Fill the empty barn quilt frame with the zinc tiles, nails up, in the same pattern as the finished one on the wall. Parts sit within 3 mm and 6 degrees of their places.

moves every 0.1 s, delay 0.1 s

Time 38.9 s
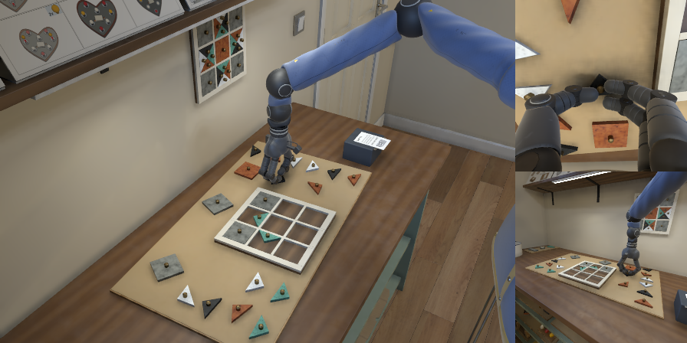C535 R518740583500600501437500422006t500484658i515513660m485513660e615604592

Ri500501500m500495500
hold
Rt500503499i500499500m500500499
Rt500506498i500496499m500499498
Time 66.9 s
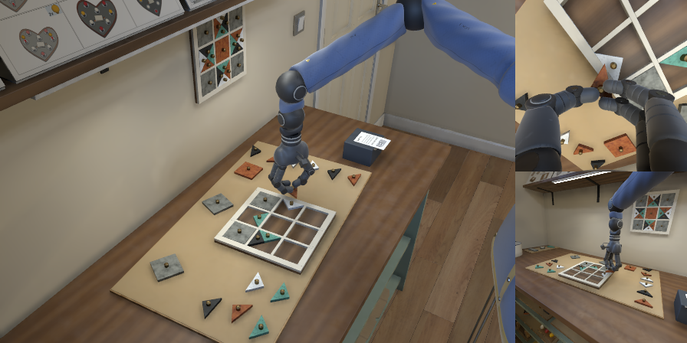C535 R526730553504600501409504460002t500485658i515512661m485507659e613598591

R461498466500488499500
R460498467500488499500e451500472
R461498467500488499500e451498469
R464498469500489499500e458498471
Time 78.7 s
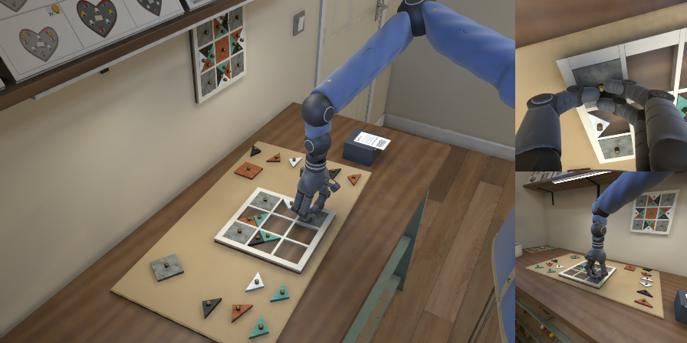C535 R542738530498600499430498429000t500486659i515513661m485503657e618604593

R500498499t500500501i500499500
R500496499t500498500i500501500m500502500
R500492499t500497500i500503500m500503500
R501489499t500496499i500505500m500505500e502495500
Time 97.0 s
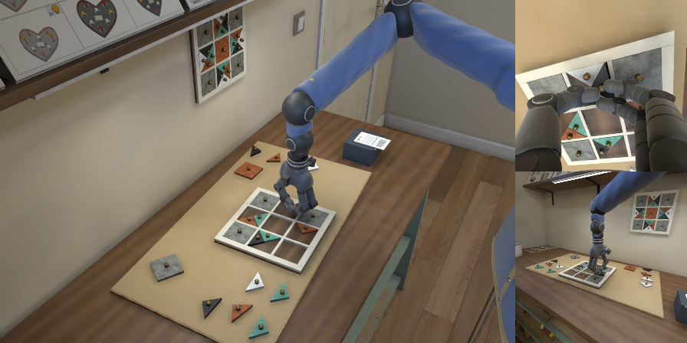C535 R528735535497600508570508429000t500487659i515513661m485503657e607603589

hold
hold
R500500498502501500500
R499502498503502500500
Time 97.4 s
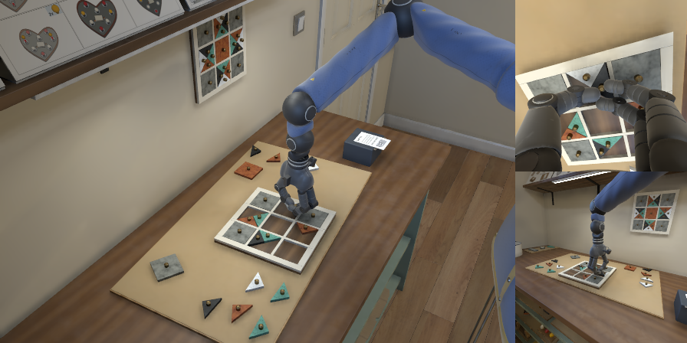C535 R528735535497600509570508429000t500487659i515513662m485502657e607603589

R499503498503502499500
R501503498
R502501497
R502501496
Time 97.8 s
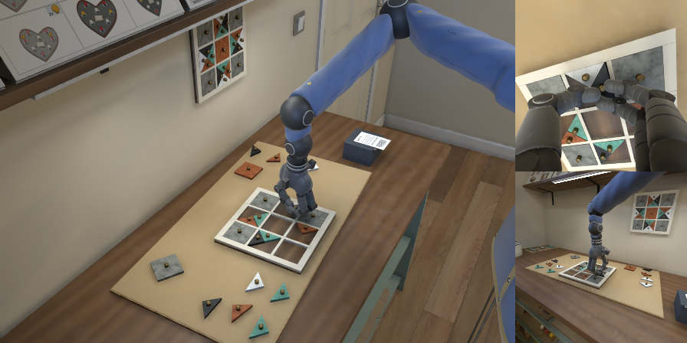C535 R528736535498599512568510427000t500487659i515514662m485502657e604603587

R501501496498500500500
R500502497495500499500
R501502499494500499500
R501502500494500499500
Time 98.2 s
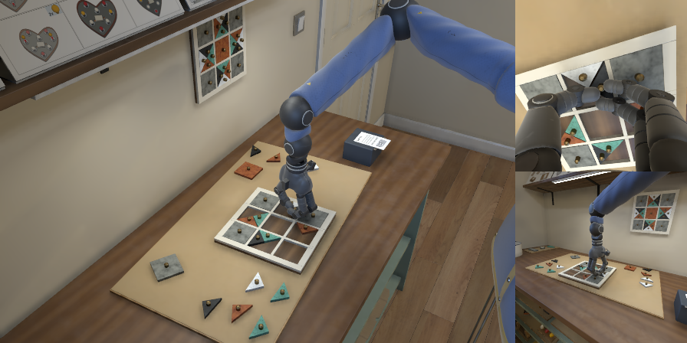C535 R528738534499600507568506427000t500487660i515513662m485502657e605604588

hold
R501502500499500499500
R501502499
hold
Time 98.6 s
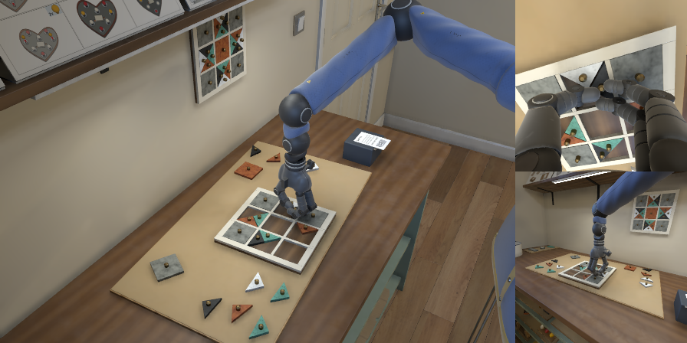C535 R528738534500600503568502427000t500487659i515513662m485502657e607605589

hold
R502501499t500504498i500494497
R502500499t500500501i500499500
R502497499t500498500i500501500m500502500
R501494499t500497500i500503500m500503500
R501490499t500496499i500505500m500505500
R500487501t500493499i500508499m500513501
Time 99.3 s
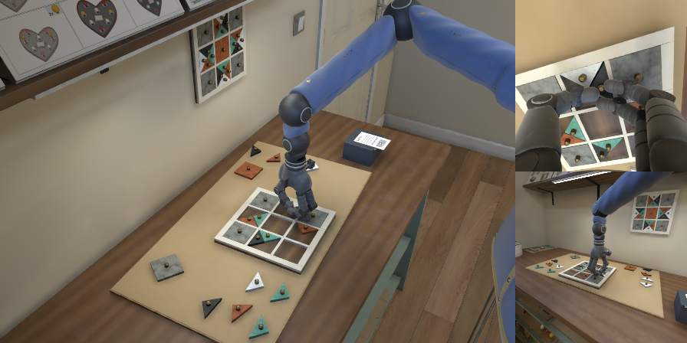C535 R528737534501600503568502427001t500485660i515514662m485503657e607605589

R497487510i500506499m500514502e507493503
R492489521m500512502e509494504
R488493534499500500500m500507502e510497504
R486497543i500500499
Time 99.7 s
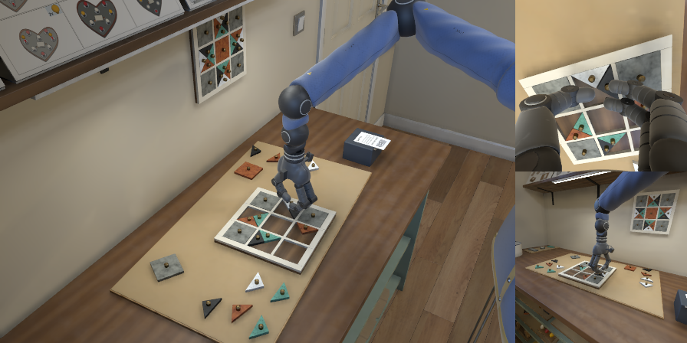C535 R527732539500600503568502427018t500479659i515521661m485517659e610602590

R485498547m500502501
R484499548
R483498548500499500500
R484498547e497501499
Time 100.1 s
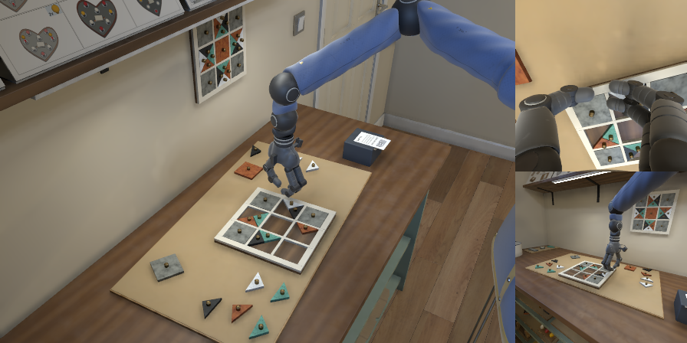C535 R520732559501600502568501427020t500478659i515521660m485520660e613602591

R484498548e495499498
R484498548501500501500e493500497
R483498548
R483498548
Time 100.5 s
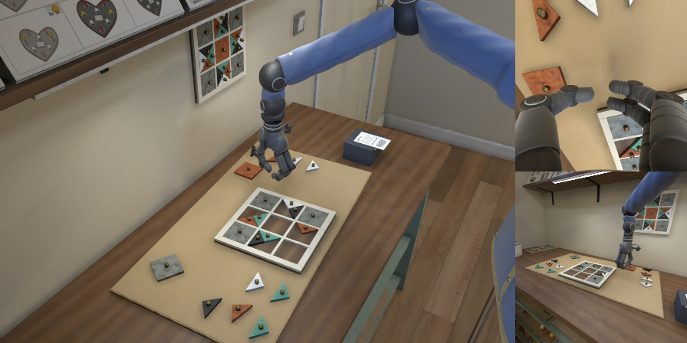C535 R513732580501600501569500428020t500478659i515521660m485520660e611602590

R484498548500500501500
R484498548
R484498548
R484498547e471506486
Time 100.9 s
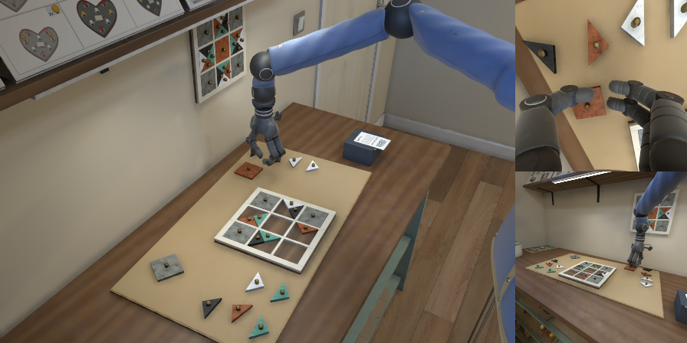C535 R505732601501600500569499428020t500478659i515521660m485520660e606604588

R485498543501499501500
R486498538
R491503528
R495507516
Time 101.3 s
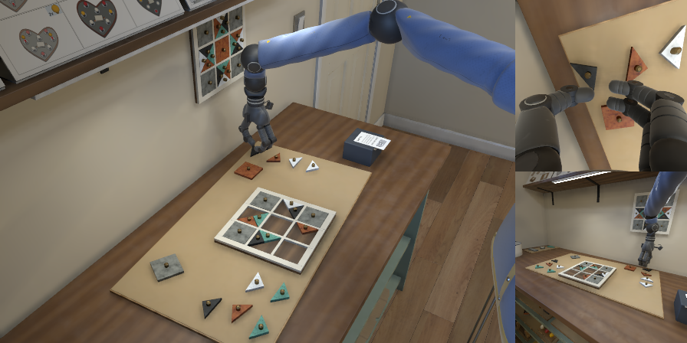C535 R499732620500600499570499428020t500478659i515521660m485520660e595606583

R498508507
R500506501
R501504498
R501501498
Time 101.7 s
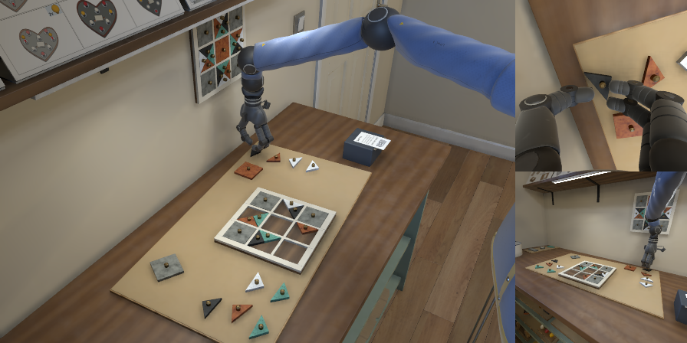C535 R497736626500600500570500428020t500478659i515521660m485520660e591609581

R501499498500500500500
hold
hold
R502504497t500505500i500496500m500496500
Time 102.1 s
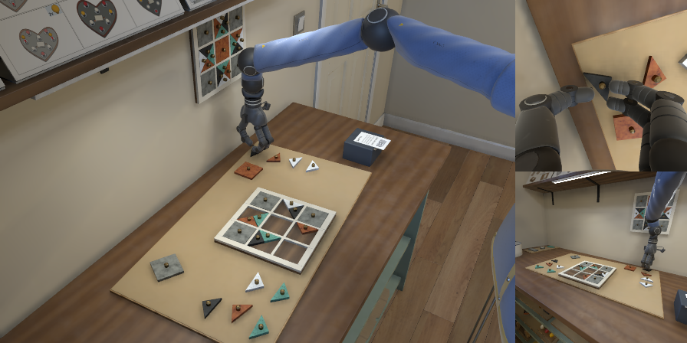C535 R497737625500600500570500428020t500478659i515521660m485520660e591610581

R502510496i500495500m500495500
R502510496t500505500m500495500
R501505498t500504500i500495500m500495500
R501501498t500503500i500495500m500495500
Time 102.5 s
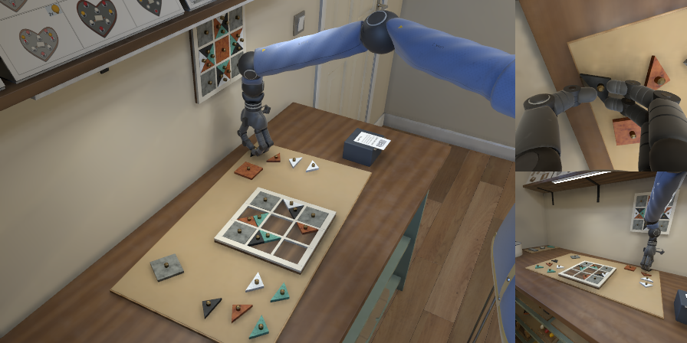C535 R497740625500600500570500428011t500483659i515517660m485516660e591612580

R501501498500499500500t500503500m500495500
Rt500503500i500495500m500495500
Rt500498500i500501500m500495500
R502501499t500500499i500499500m500501500
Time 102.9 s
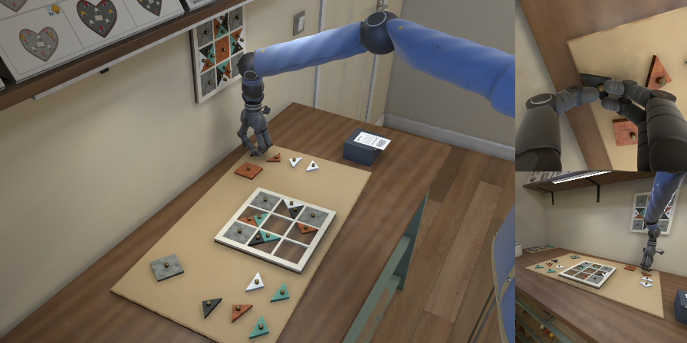C535 R497740625500600500570500429004t500485658i515513660m485511660e591612580

Rt500503498i500497498m500500499
Rt500506497i500495498m500499498
Rt500507497i500494498m500497499
R501496499m500496498
R501492499t500507497
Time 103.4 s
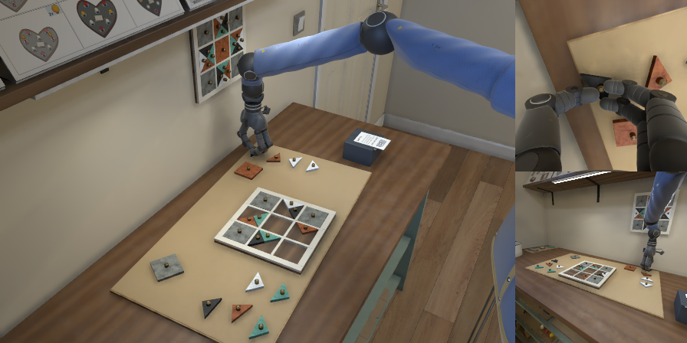C535 R497741625500600500570500429002t500486658i515513659m485508658e591612580

R501486499i500492497m500497499
R502481497500501500500
R502478490500506500500
R501478483500512500500t500507496i500491496m500499500
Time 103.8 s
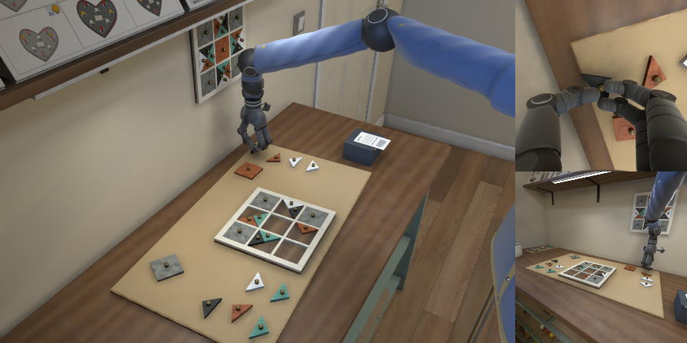C535 R497736625500600500570500429000t500486658i515513660m485504657e592609581

R501484475499517499500
R502491470499519499500
R501497467499519499500
R501498467499519499500
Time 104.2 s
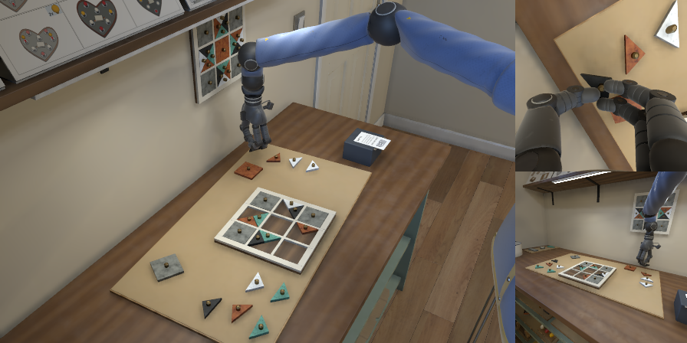C535 R497730615500600499552499415000t500487658i515513660m485504657e597607584

R501498466499520499500e500503501
R502498465499520499500
R502498465499519499500
R502499466499519499500
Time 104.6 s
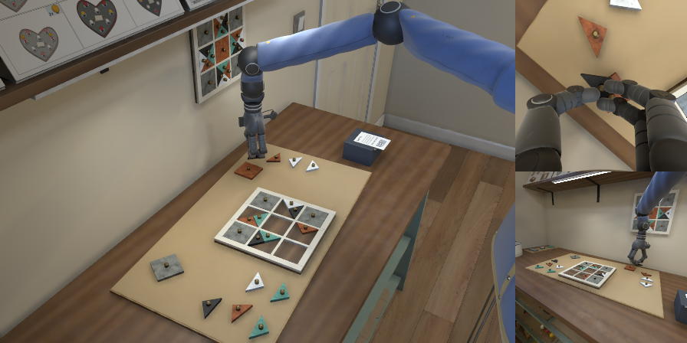C535 R497730602501600499525499403000t500487658i515513660m485504657e599607585

R501498467499519499500
R501498466499520499500
R501498465499520499500e496498498
R502499465498519499500e495495497
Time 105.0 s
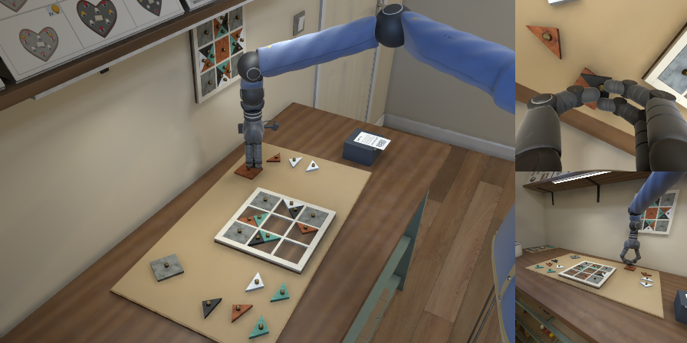C535 R498730587501600498497498400000t500487658i515513660m485504657e601609586

R502497466499519499500e494500497
R501497467499520499500e496506499
R501498466499520499500e494503497
R502501466499519498500e492498496
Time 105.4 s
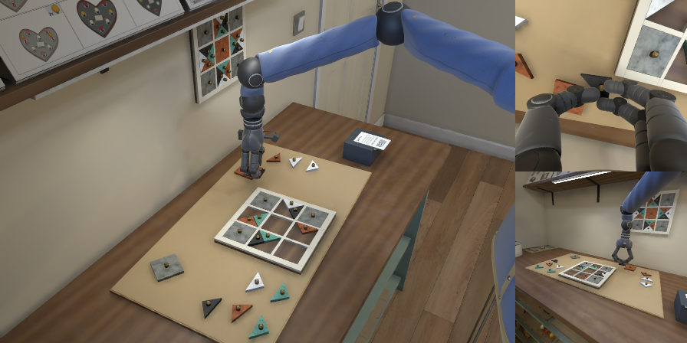C535 R498729573501600496468497405000t500487658i515513660m485504657e600607586

R501498466499519498500e491497495
R501497466499519498500e492502496
R502498466499519498500e493506497
R501498466499520499500
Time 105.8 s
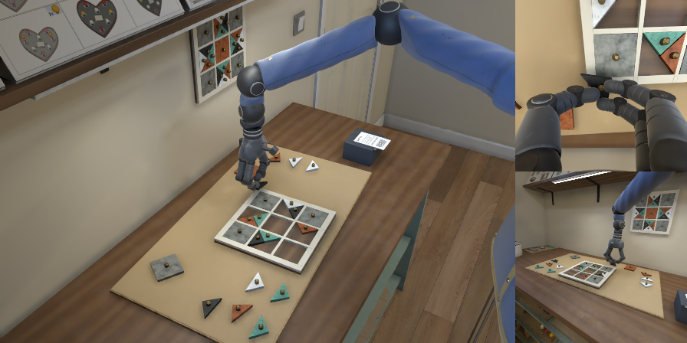C535 R498730559502600495442497418000t500487658i515513660m485504657e597607584

R501499466499520499500t500507496i500490495m500499500e491504494
R501499467499519498500e488495493
R501497469500519498500e488495493
R501498472500519498500
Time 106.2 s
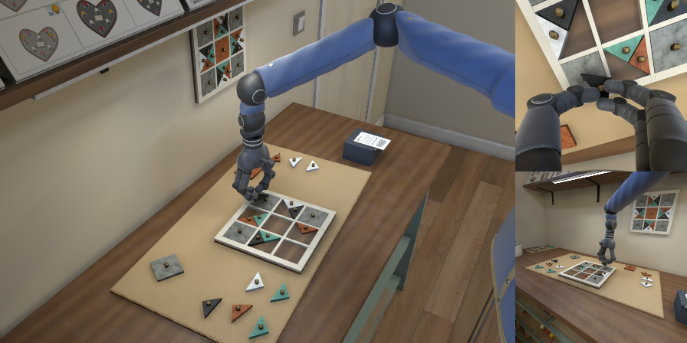C535 R499730545503600493421498438000t500487659i515513660m485503657e594607582

R502505480499517498500
R501506487499514499500
R501508494500508500500
R501508497
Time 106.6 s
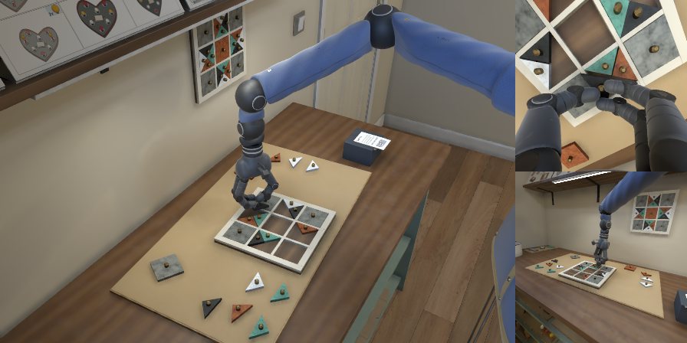C535 R499732537503600492408500460000t500487659i515513660m485503657e592608581

R501506498
R500503498
hold
hold
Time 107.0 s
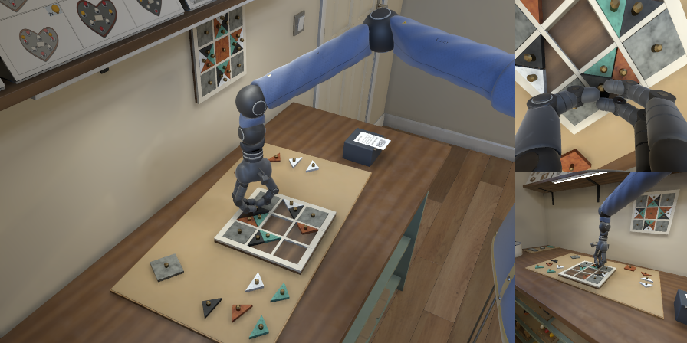C535 R499735536503600492407500462000t500487659i515513660m485503657e591611581

hold
R501498499
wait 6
R501498499500501500500
hold
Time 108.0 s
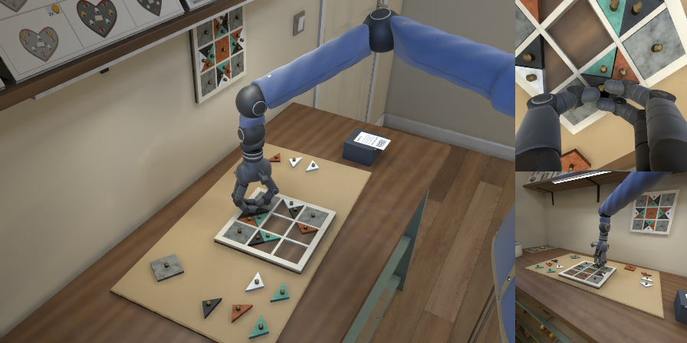C535 R499735536503600492407499462000t500487659i515513660m485503657e591611581

R501500499
R500502500
R500501501
R499500502501500500500
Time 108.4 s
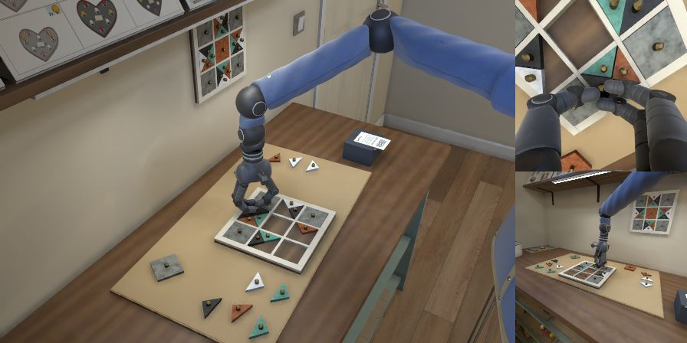C535 R499736536503600492407499463000t500487659i515513660m485503657e591611581

R500501502503500500500
R500502499504500501500
R501502498506500502500
R502502497506500502500t500505498i500491496m500501501
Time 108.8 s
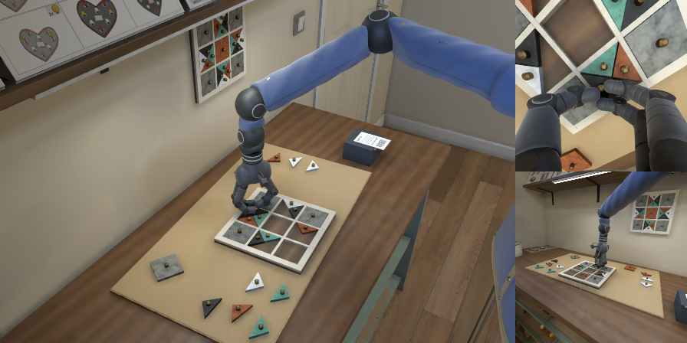C535 R498737537502600496407500463000t500487659i515513660m485503657e590611580

R502500497504500501500t500503499i500493497m500503502
hold
hold
hold
Rt500502499i500495498
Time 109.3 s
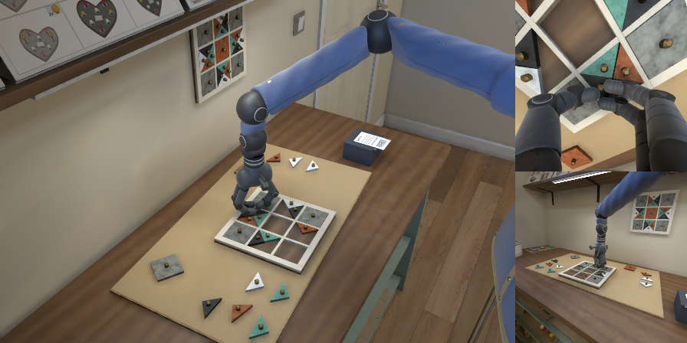C535 R499738537501600501407501463000t500487659i515513661m485505659e589611579

R501498499t500501500i500498499
R501495499t500499500i500501500
R501492499t500498500i500502500m500502500
R501489499t500496500i500504500m500504500e501494501
R501487500t500493500i500507500m500511501
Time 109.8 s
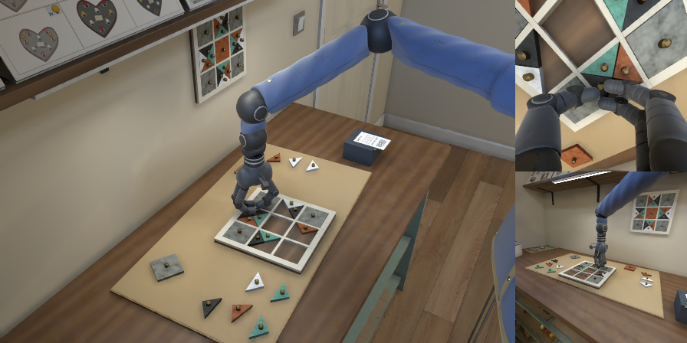C535 R499736537501600501407501463001t500486659i515513661m485506659e590610580

R499488510t500493500m500513501
R498491522t500495499
R496495534
R495498542e508500505
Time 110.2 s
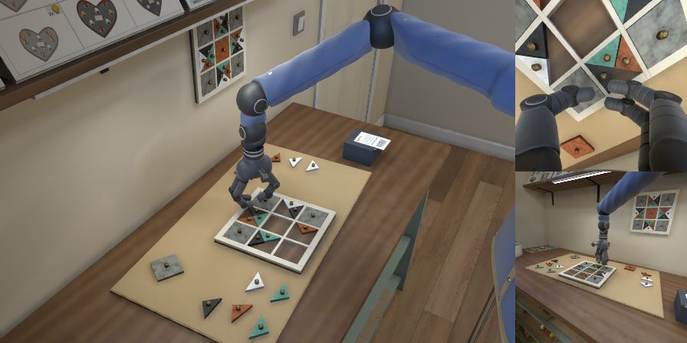C535 R498732542501600501407501463018t500478659i515520661m485518659e591608581

R495499547e507498504
R495497548
R495497549500500500500
R494498549
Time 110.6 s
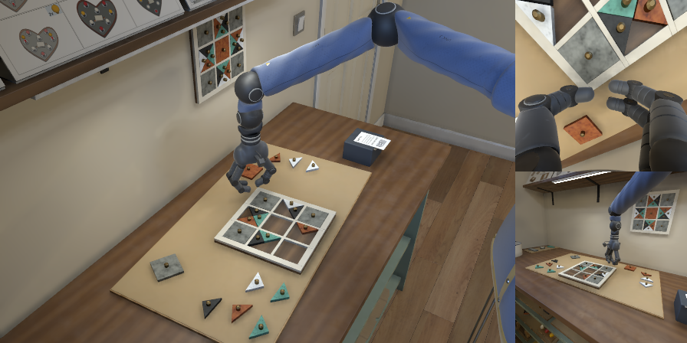C535 R496732561501600500407501463020t500478658i515520661m485520660e595607583

R495499548e499502500
R495498547501499501500e496501498
R495498544e493504496
R496499539e492506496
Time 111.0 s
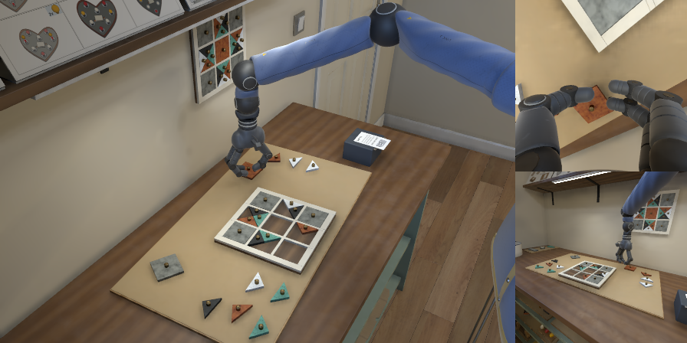C535 R493732583501600499407500462020t500478658i515520661m485520660e595607583

R497503528e491506495
R498506517e492508496
R499508507
R500506501
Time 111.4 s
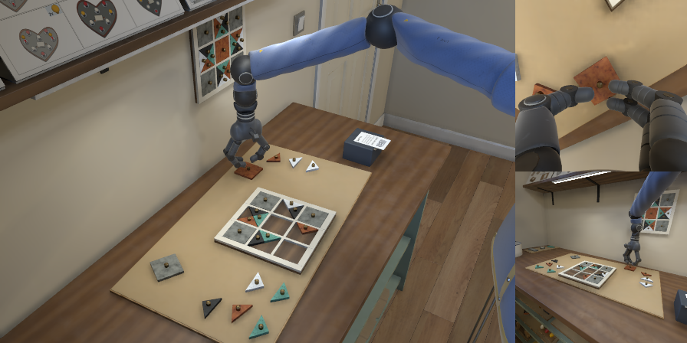C535 R491734596501600499408500462020t500478658i515520661m485520660e593609582

R501504498
R501501498
hold
hold
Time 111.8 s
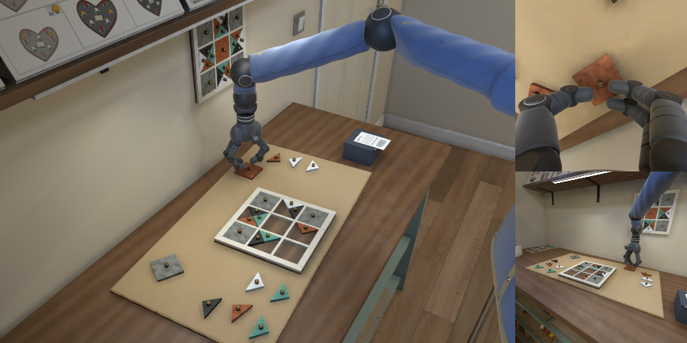C535 R491737597500600500408500462020t500478658i515520661m485520660e593610582

hold
R502504498t500507500i500494499m500496500
R503510498
R502510498m500496500
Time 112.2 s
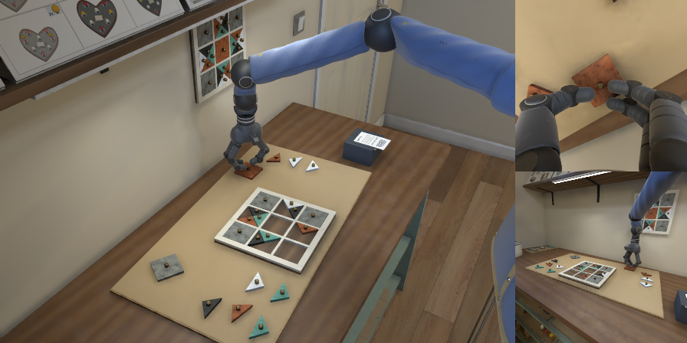C535 R492738596500600500408500462015t500481658i515518660m485518660e593610582

R501505499t500504500i500495500m500496500
Ri500496500m500496500
Rt500497501i500496501m500496501
Rt500497500i500501500m500496500
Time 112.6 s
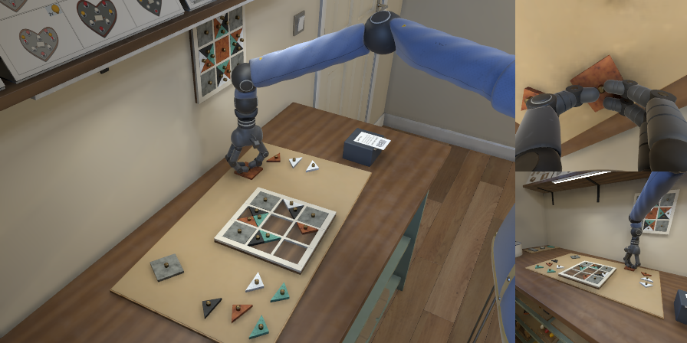C535 R492740596500600500408500462006t500485658i515513660m485514660e593612582

R501501499m500496500
Rm500495500
hold
Rt500503500i500499500m500501500
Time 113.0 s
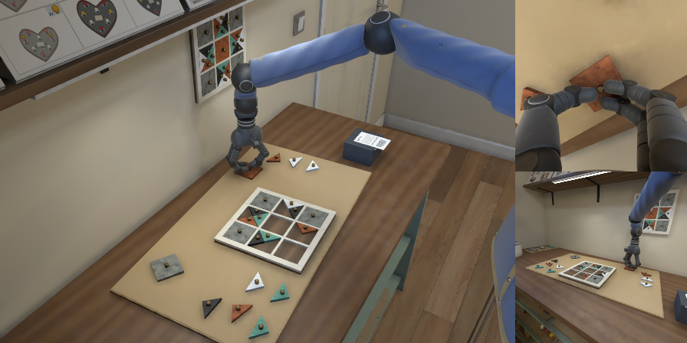C535 R492741596500600500408500462005t500483658i515513659m485508659e593612581

Rt500506498i500496499m500499499
Rt500508497i500494498m500497498
R501499498
R501496499i500493498
R500492499t500507497i500492497m500498499
